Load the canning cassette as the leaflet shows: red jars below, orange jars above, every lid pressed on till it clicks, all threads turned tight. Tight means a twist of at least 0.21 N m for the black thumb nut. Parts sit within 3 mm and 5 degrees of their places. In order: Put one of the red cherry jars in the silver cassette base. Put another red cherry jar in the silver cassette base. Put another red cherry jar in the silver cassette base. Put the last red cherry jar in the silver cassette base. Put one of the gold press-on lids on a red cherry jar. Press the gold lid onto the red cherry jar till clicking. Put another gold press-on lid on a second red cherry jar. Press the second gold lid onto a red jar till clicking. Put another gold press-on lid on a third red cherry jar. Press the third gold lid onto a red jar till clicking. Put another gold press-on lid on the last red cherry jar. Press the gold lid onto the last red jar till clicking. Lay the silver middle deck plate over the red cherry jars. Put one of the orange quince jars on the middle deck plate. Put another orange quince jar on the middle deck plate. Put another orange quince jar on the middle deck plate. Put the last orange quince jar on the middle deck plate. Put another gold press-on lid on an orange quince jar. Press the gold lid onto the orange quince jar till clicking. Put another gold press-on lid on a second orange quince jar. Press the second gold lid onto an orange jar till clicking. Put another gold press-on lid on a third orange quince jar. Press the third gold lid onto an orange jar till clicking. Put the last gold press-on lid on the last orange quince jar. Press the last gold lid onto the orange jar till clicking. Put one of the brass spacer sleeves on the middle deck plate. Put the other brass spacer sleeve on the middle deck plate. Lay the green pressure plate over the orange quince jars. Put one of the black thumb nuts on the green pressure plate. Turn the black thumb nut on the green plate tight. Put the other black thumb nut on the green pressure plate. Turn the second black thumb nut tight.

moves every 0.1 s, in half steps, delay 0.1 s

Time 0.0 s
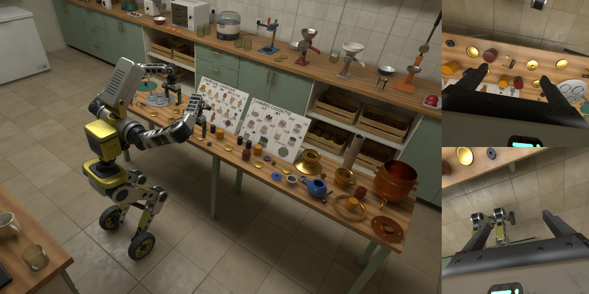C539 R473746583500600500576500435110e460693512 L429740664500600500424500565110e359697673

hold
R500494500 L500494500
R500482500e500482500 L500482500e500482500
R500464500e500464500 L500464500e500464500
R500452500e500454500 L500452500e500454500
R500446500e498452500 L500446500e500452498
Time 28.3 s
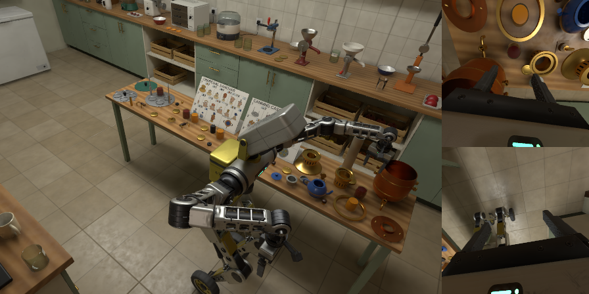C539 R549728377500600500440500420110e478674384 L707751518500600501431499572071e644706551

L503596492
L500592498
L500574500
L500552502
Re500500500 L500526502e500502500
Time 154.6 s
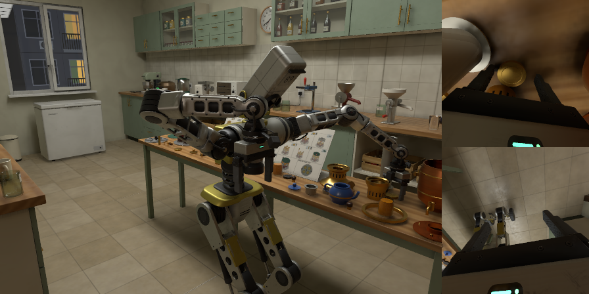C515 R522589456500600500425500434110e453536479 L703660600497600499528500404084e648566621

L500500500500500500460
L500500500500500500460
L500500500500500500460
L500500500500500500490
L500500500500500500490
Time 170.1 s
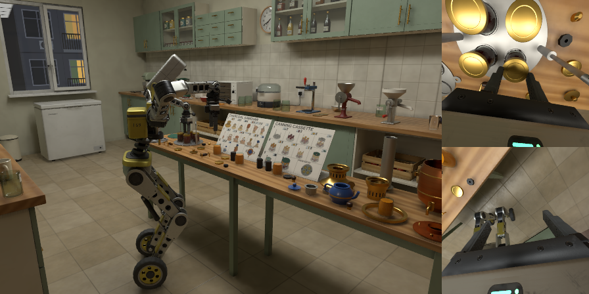C515 R490589665500600500520500402110e436536616 L432638869500600500559500419030e368555851

hold
L500502500
L500508500
L500516500
L500512500
L500506500
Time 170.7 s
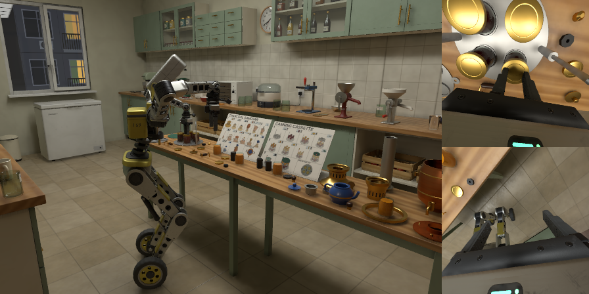C515 R490589665500600500520500402110e436536616 L432640869500600500559500419030e369556851

hold
hold
L500518500
L500526500
L498528500
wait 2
L500514500
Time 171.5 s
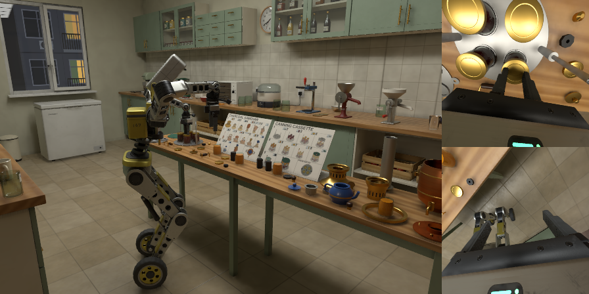C515 R490589664500600500520500402110e436536616 L432640869500600500559500419030e369556851

L500504500
L500494500
L496482502500502500514
L483472510500500500500
L466470518
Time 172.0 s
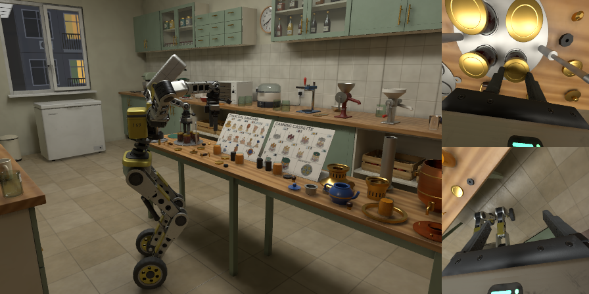C515 R490589665500600500520500402110e436536616 L431637870500600500558500419044e368554850

L444472533500498500500e463472474
L427472543500498500500
L415472549500496500500
L413474551500496500500
L411480551500496500500
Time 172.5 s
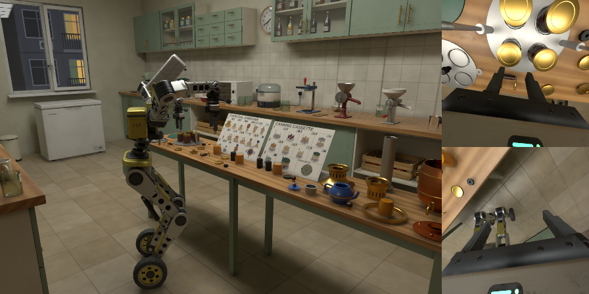C515 R490589665500600500520500402110e436536616 L412629881500600500561500420044e358547842

L411486551
L411494551500498500500
L410502551500496500500
L410510551500496502500
L411516551500496502500
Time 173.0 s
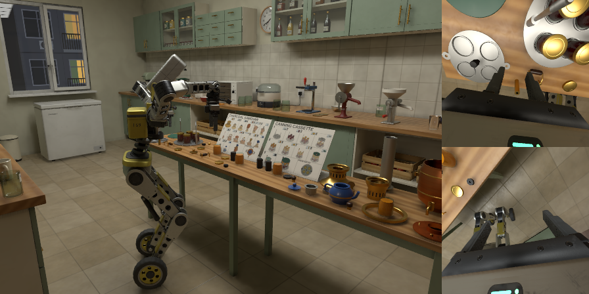C515 R490589665500600500520500402110e436536616 L388628895500600499563499422044e352547838

L413522551
L413526551502496500500e491536511
L417532548
L427536543
L449540530500498502500
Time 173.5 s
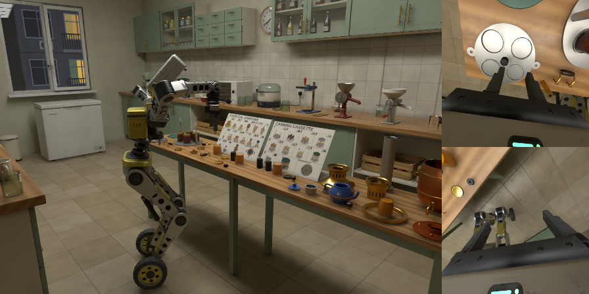C515 R490589665500600500520500402110e436536616 L366636908501600500565499424044e351556842

L474538517
L491524507
L496508500
hold
L500500500
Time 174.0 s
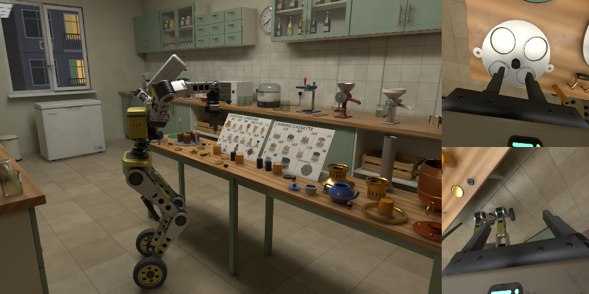C515 R490589665500600500520500402110e436536616 L362641910500600500566500424044e352560844

hold
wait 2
L502520500
L502542500
L502560500
L500564500
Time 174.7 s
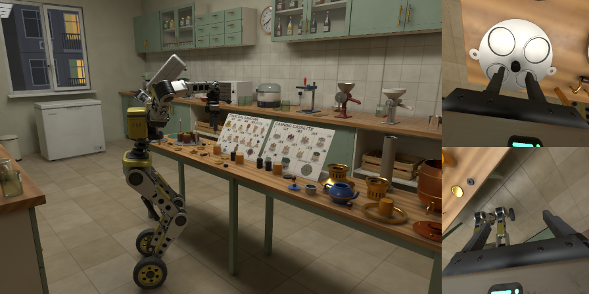C515 R490589665500600500520500402110e436536616 L362649910500600500566500425044e353563846

L502554500
L500536500
L500518498
L500506500
hold
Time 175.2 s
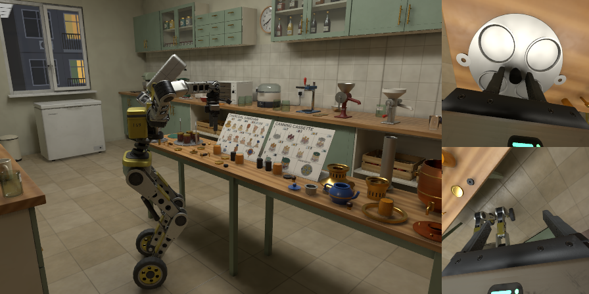C515 R490589665500600500520500402110e436536616 L362658910500600500566500425044e355567848

L500500500500500500460
L500500500500500500460
L500500500500500500461
hold
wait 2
L500474500
